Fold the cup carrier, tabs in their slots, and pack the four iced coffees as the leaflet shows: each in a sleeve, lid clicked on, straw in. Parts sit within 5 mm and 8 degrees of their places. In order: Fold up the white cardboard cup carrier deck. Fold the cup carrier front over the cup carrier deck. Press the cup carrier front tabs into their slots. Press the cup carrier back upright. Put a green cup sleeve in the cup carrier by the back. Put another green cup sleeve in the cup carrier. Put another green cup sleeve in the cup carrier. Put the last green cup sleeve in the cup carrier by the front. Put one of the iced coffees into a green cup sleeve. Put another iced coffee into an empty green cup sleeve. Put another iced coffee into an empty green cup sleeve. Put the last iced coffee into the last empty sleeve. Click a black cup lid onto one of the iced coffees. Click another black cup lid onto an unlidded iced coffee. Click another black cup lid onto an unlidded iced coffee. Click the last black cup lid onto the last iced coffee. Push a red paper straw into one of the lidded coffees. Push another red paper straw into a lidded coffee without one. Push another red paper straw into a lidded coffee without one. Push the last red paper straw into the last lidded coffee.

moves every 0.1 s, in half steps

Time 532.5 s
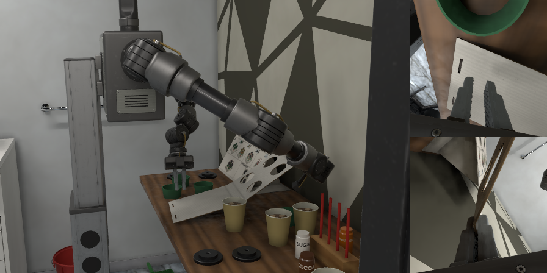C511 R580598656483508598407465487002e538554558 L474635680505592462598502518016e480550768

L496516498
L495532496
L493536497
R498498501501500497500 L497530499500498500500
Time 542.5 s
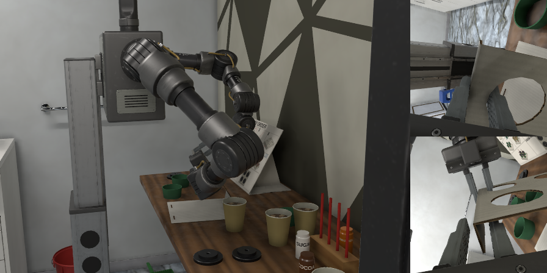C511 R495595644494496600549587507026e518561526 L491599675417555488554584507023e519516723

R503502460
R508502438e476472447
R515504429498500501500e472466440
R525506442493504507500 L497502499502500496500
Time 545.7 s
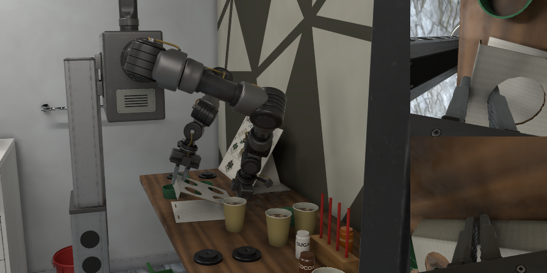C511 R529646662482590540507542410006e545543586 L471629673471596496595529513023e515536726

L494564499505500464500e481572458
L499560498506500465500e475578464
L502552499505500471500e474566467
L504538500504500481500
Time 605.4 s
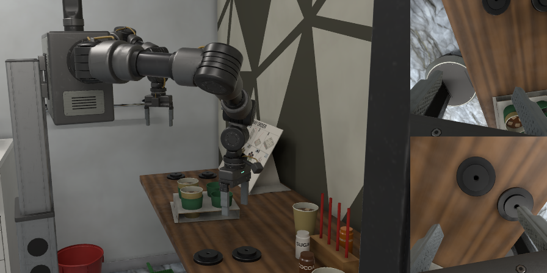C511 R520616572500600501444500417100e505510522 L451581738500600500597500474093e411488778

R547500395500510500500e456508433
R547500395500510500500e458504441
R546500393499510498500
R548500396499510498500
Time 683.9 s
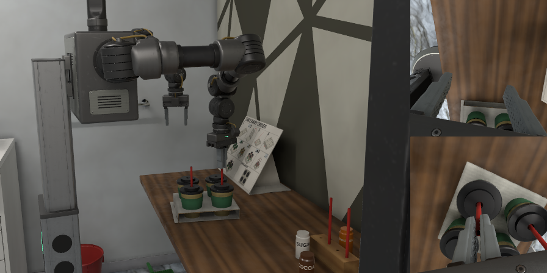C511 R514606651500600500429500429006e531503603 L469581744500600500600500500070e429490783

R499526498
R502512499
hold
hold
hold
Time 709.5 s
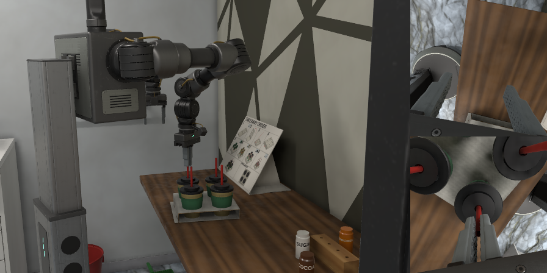C511 R482609674500600500446500416006e524506645 L443581755500600500598500520070e396490786

R500498500499500498518
hold
R500500500
hold
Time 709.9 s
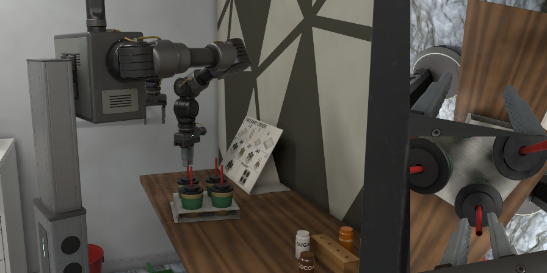C511 R482609675500600500446500416024e524506645 L443581755500600500598500520070e396490786

hold
hold
R500484500
R500460500
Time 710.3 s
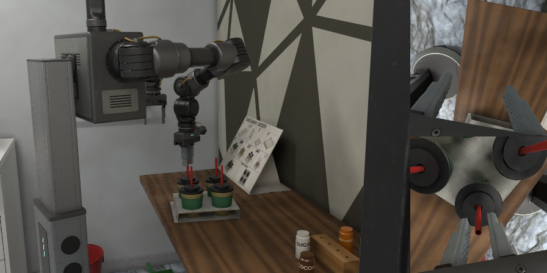C511 R482607675500600500446500416024e524505645 L443582755500600500598500520070e396490786

R504432495
R511416484
R528416466
R549428443e539432426
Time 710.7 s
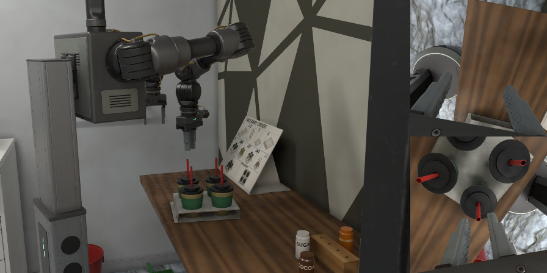C511 R486591670501600500446500416024e527493640 L443582755500600500598500520070e396490786

R564446429498500501540e547442406
R572460419498500501540
R573472417500500500540
R574480415500500500540
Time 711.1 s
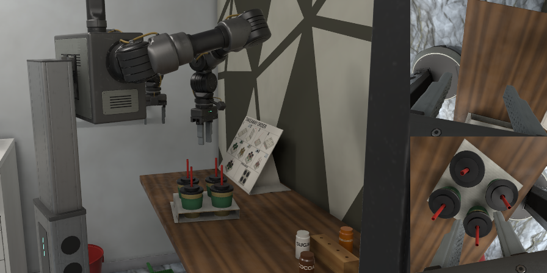C511 R501583654500600500446501416047e536484619 L443581755500600500598500520070e396491786

R574484415498500501540
R574488415e528490376
R576492414e518492378
R576496414e513500374
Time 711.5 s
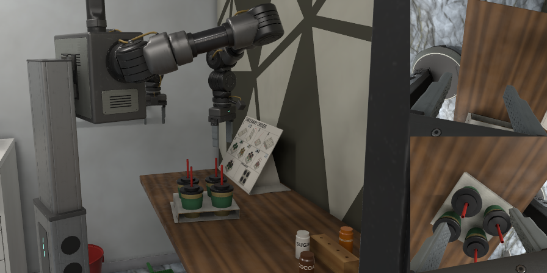C511 R516581637500600500446500416080e542482594 L443582755500600500598500520070e396490786

R576496414e506508374
R575498413e497510379
R567500422e491506395
R553500438
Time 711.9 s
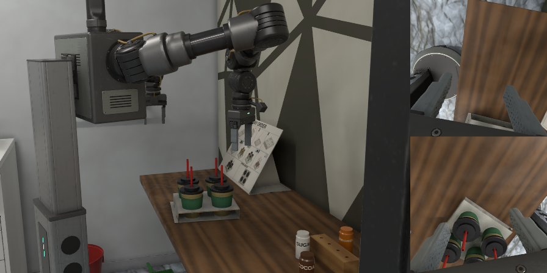C511 R530580620499600500446500416080e542484569 L443581755500600500598500520070e396491786

R534500460
R515498483
hold
hold
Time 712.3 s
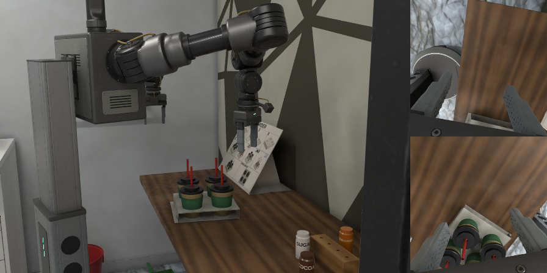C511 R533580617500600500446499416080e541485563 L443581755500600500598500520070e396491786

hold
hold
hold
R500500500
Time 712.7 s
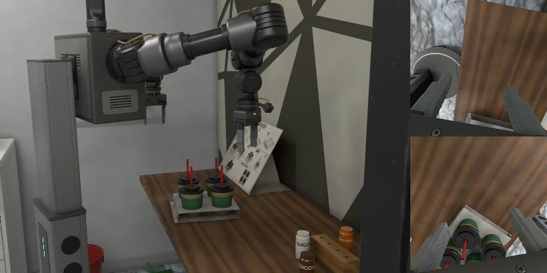C511 R533580617500600499446499416080e541485563 L443581755500600500598500520070e396491786

hold
hold
hold
hold
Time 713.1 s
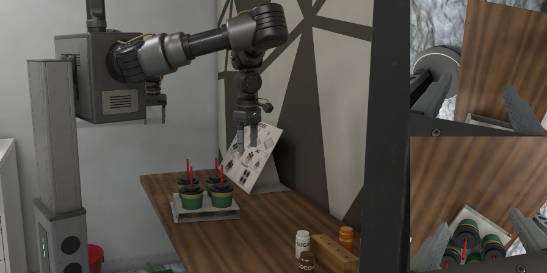C511 R533580617500600499446499416080e541485563 L443581755500600500598500520070e396491786

hold
hold
hold
hold
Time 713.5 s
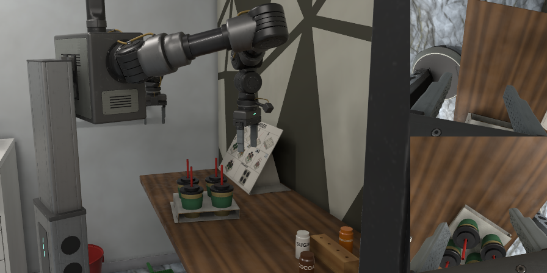C511 R533580617500600499446499416080e541485563 L443581755500600500598500520070e396491786

done
